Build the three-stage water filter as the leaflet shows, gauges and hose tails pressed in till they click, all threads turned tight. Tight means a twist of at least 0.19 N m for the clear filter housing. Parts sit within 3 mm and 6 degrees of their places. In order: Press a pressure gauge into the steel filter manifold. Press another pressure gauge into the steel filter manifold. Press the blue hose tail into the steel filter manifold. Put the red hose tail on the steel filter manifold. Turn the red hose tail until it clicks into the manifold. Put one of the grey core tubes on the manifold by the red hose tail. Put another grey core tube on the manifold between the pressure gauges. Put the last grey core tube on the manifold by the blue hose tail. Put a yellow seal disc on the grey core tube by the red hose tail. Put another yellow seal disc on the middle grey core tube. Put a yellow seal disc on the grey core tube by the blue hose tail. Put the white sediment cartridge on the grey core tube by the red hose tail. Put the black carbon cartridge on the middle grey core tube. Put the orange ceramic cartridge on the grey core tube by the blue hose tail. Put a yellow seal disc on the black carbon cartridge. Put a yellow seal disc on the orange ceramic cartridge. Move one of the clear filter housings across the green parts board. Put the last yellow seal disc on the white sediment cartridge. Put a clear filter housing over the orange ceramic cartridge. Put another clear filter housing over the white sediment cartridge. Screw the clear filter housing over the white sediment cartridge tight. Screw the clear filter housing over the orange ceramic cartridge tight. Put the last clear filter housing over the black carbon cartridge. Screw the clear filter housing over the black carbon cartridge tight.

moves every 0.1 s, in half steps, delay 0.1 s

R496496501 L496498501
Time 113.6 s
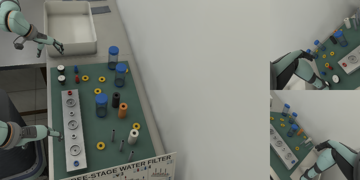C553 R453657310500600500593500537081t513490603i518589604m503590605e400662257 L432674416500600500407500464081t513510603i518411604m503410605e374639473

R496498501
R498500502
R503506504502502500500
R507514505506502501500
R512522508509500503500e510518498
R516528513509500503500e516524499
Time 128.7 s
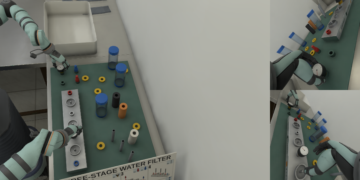C553 R465710333500600501556499583052t512507605i517571605m503571605e403662259 L431729442500600500403500522039t513491605i518439606m504441605e357685502

R500496478 L508456462t501477496i499515496m500506498
L515456435t502475494i499516495m500508497
L520462417t502472493i499519494m500509497
L525466409t503469491i500521492m501510496
L527470408t503466489i500523491m501512496
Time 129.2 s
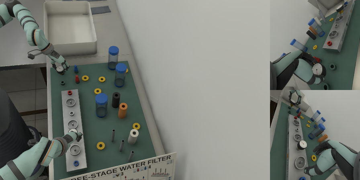C553 R466709327500600500557500583051t512507604i518571605m503571605e400660257 L434719430500600500402500522034t513488604i517441605m503441605e368680495

L527472408t503464488i499524491
L527476408
L529478408
L531482407
L533486409
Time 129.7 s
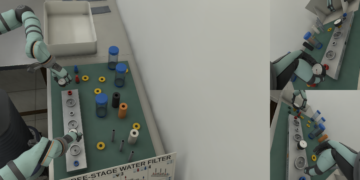C553 R466709327500600500557500582051t512507604i518571605m503571605e400660257 L443712404499600500402499522034t512488604i515441605m503441605e388674476

L535490409
L536496411
L535504419
L529514434
L518522462
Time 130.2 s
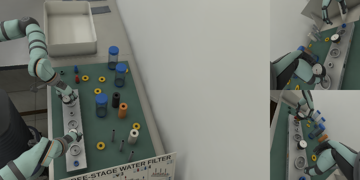C553 R466709327500600500557500583051t512507604i518571605m503571605e400660257 L453711379499600501402499522034t513488604i515441605m503441605e400672452

L506524487
L500516498
hold
Lt502464488
hold
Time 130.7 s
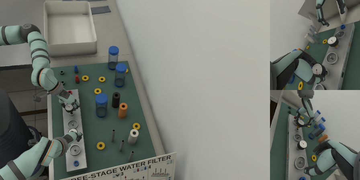C553 R466709327500600500556500583051t512507604i518571605m503571605e400660257 L456716373500600500402500522034t513488604i515441605m503441605e402676446

L498496502
L498496502
hold
hold
L502500500496500501500
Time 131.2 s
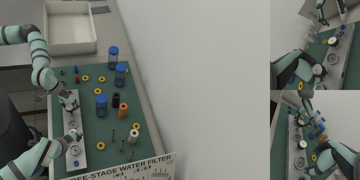C553 R466709327500600500557500583051t512507604i518571605m503571605e400660257 L456716373500600500402500522034t512488604i515441605m503441605e402676447

L506506501492500503500t501464488
L504512501
L500512500496500501500
L496506501
R498498500
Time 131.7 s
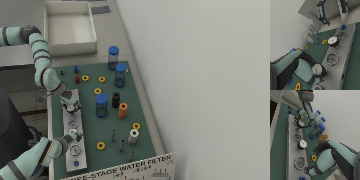C553 R466709327500600500556500583051t512507604i518571605m503571605e400660257 L458718373498600495403499522034t511488604i515441605m503441605e402678447

hold
hold
L498496502
L498488502
L498482500
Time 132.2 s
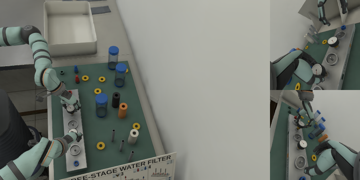C553 R466709327500600500557500583051t512507604i518571605m503571605e400661257 L458718373498600496403499522034t511488604i515441605m503441605e402678447

L496480501
L496484501
hold
hold
hold
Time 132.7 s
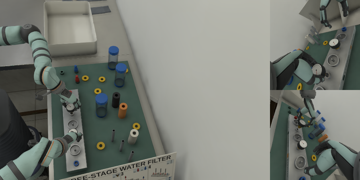C553 R466709327500600500556500583051t512507604i518571605m503571605e400660257 L458715373498600495403499522034t511488604i515441605m503441605e402677447

hold
hold
hold
hold
L496496503
